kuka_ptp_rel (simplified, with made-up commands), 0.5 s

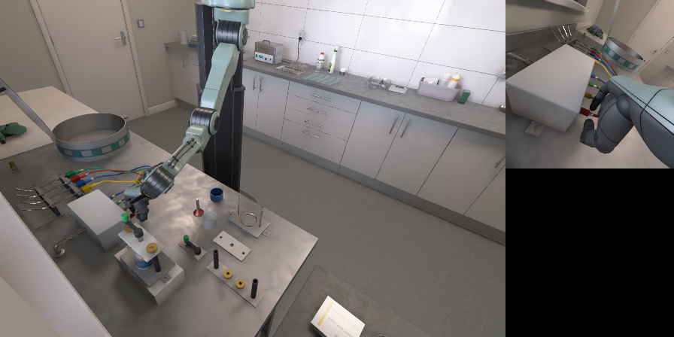R joints 36 43 46 -39 -100 117, 508 -485 35, 3 -16 -99, -90 -44 5, 10, tips 21 36 129, 23 77 130, 8 53 88, -13 48 78. Torso joints 703. Base. Camera 1231 -344 745, -74 32 -59, 35 94 7

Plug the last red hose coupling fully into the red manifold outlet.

PTP_REL {A1 -0.17, A2 -0.40, A3 0.54, A4 -0.43, A5 -0.07, A6 0.16}
GRIP(2.9)
SET_thumb({thumb_x 0.9, thumb_y 4.3, thumb_z 0.5})
SET_index({index_x -0.1, index_y -6.1, index_z 0.8})
SET_ring({ring_x 0.0, ring_y -0.3, ring_z 1.3})
